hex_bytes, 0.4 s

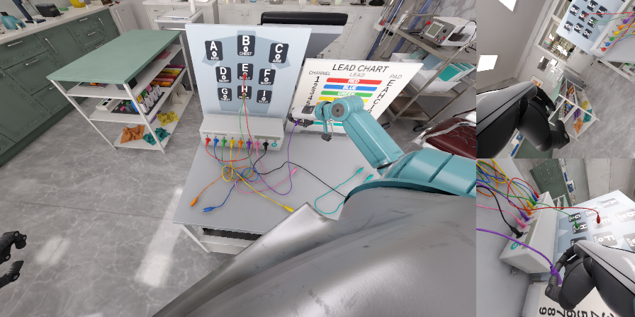R 253 445 541, 16 87 46, -85 -12 51, 2, tips 18 35 106, 19 58 108, 7 45 62. L -488 416 53, -25 83 49, -3 50 -86, 13, tips 18 -27 107, 17 -67 108, 7 -43 74. Base. Head -33 52. Camera 597, 0 79 62, 100 0 0

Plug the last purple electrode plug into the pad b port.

756C254A569A89F703FFF7FA7BB82C7F683382780080F7F3800800800800800800DEC800800800800800800800800800800800800800800
